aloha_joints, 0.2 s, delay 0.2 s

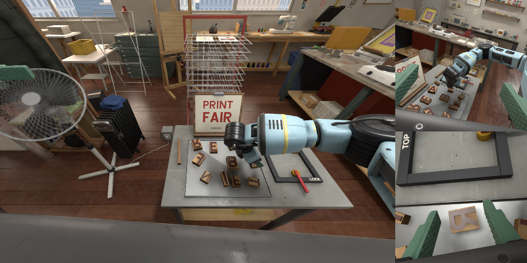R joints 98 26 -108 100 -114 106 154, 459 -231 58, 12 -61 -78, -98 -20 2, 58. L joints 37 46 41 132 -54 83 -7, 275 291 456, 36 -93 -7, -93 -36 -1, 110. Torso joints 496. Base. Camera 123 5 543, 71 4 -71, 6 -100 0
[0.651, 0.798, 0.717, 2.311, -0.934, 1.443, -0.116, 1.00, 1.716, 0.461, -1.893, 1.737, -1.988, 1.848, 2.681, 0.53, 0.496, 0.000, 0.000, 0.000]

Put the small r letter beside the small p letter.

[0.650, 0.797, 0.717, 2.311, -0.934, 1.443, -0.116, 1.00, 1.702, 0.454, -1.899, 1.723, -2.003, 1.835, 2.679, 0.53, 0.496, 0.000, 0.000, 0.000]
